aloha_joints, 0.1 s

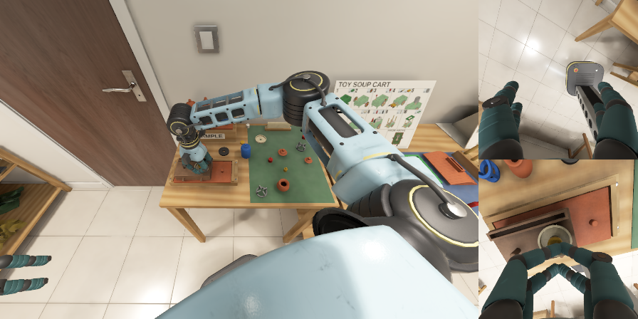R joints 92 23 -104 88 -87 77 18, 482 -64 102, -1 -1 -100, -69 -72 1, 0, tips 18 -2 123, 19 7 126, -19 5 126, -19 -4 127. L joints 142 99 -119 139 -76 110 -45, 288 330 259, 0 0 -100, 0 -100 0, 112, tips 19 66 131, 19 -66 131, -19 -66 131, -19 66 131. Torso joints 703. Base. Head -28 53. Camera 113 -36 594, 54 -29 -79, -47 -88 0
[2.476, 1.719, -2.068, 2.431, -1.335, 1.921, -0.785, 1.00, 0.019, 0.066, 0.131, 0.019, -0.066, 0.131, -0.019, -0.066, 0.131, -0.019, 0.066, 0.131, 1.601, 0.395, -1.819, 1.528, -1.526, 1.350, 0.319, 0.00, 0.018, -0.002, 0.123, 0.019, 0.007, 0.126, -0.019, 0.005, 0.126, -0.019, -0.004, 0.127, 0.703, 0.000, 0.000, 0.000, -0.491, 0.919]

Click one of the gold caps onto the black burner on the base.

[2.475, 1.711, -2.071, 2.421, -1.334, 1.918, -0.788, 1.00, 0.019, 0.066, 0.131, 0.019, -0.066, 0.131, -0.019, -0.066, 0.131, -0.019, 0.066, 0.131, 1.580, 0.386, -1.823, 1.502, -1.524, 1.335, 0.297, 0.00, 0.018, 0.001, 0.122, 0.019, -0.006, 0.114, -0.019, -0.010, 0.115, -0.019, 0.010, 0.115, 0.702, 0.000, 0.000, 0.000, -0.491, 0.918]
